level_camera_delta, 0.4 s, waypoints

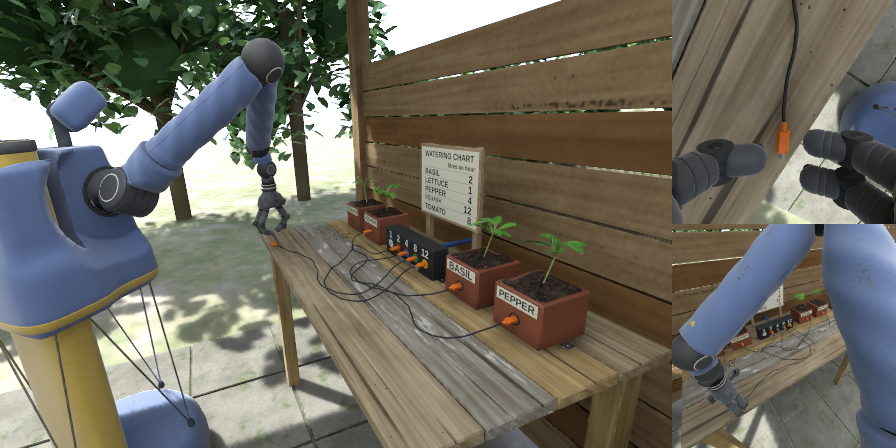R -289 462 1451, -1 100 0, -68 -1 -74, 26, tips 0 -25 159, 15 23 160, -15 23 160. Base. Camera 524, -2 29 96, 100 7 0

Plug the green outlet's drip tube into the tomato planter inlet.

R508561495500500499501t500500500i500500500m500500500 B500500500
